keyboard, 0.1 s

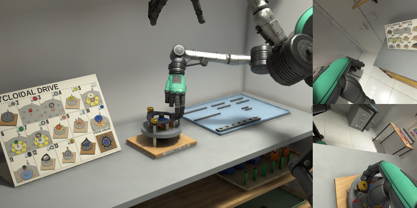R 86 640 1713, -2 100 0, -5 0 -100, 29, tips 15 25 124, 23 68 125, 6 69 125, -10 41 65, -21 40 59. L 52 207 1199, 0 100 -1, 100 0 3, 96, tips 15 12 123, 21 -106 124, 4 -106 125, -13 -107 122, -28 -104 102. Base. Camera 1572, 0 34 94, 100 0 0

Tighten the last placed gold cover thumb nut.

R> q11 ring 0 -1 1
